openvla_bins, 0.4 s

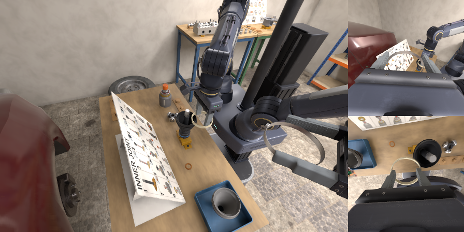R 110 6 611, -4 71 71, -36 -67 65, 57. L 200 38 278, -79 -32 52, 60 -55 58, 92. Base. Camera 656, 4 -70 -71

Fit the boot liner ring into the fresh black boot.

92 107 164 128 128 128 148 128 128 128 128 128 128 185 128 128 128
